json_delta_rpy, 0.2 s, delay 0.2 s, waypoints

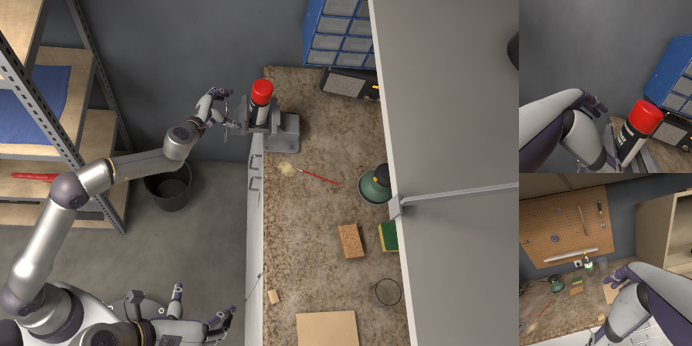R 312 -211 1308, 68 17 -71, 25 -97 0, 106, tips 16 -12 136, 28 115 137, 6 116 138, -18 116 134. L 810 138 1123, 73 -42 -54, -54 -84 -7, 100, tips 17 7 137, 28 -109 138, 6 -110 138, -17 -110 134. Camera 237 -304 2274, 37 19 -91, 64 -76 10

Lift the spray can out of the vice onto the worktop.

{"right": {"position": {"x": 0.2, "y": 0.0, "z": -0.1}, "rotation": {"roll": 0.0, "pitch": 0.1, "yaw": 0.0}}, "left": {"position": {"x": 39.4, "y": -8.6, "z": -12.7}, "rotation": {"roll": 2.4, "pitch": -5.3, "yaw": -2.6}, "grip": 0.94, "thumb": {"thumb_x": 0.1, "thumb_y": -0.8, "thumb_z": -0.2}, "index": {"index_x": 0.1, "index_y": 0.1, "index_z": 0.0}, "middle": {"middle_x": 0.0, "middle_y": -0.6, "middle_z": 0.0}, "ring": {"ring_x": -0.5, "ring_y": -0.6, "ring_z": 0.0}}}
